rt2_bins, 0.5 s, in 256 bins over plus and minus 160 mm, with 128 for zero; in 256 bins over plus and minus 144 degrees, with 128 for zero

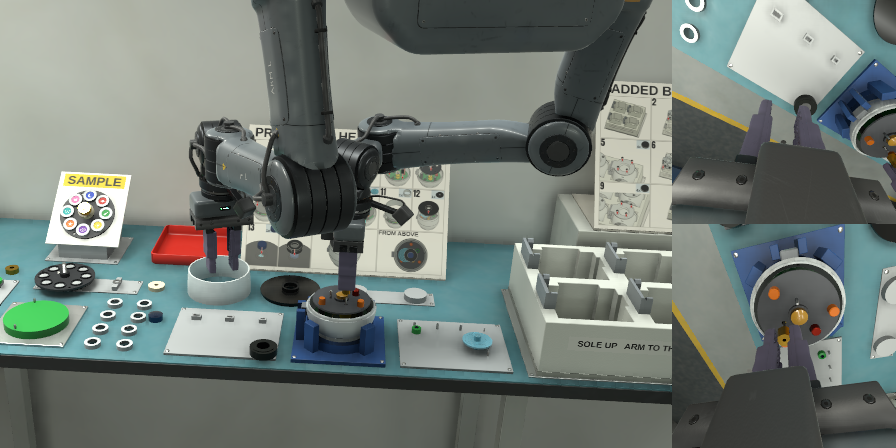R 216 72 132, 0 -1 -100, 94 -34 0, 13. L 276 272 157, 0 0 -100, 7 -100 0, 27. Base. Camera -968 487 780, 87 -29 -40, -30 -95 4

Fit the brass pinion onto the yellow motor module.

0 128 128 124 128 128 128 226 128 128 128 128 128 128 182 128 128 128
